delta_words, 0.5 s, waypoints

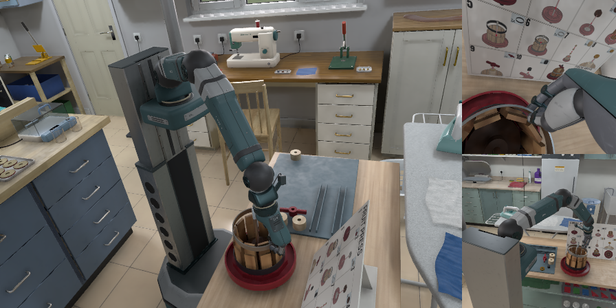R 18 755 706, -22 91 36, 45 42 -79, 0, tips 15 40 124, 24 51 125, 7 53 125. Base. Camera 1699, -7 53 85, 99 14 0

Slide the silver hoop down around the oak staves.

R left 3 down 8 away 5 tipnear 3 tipright 1t503515494i498494497m499493496 B500500500
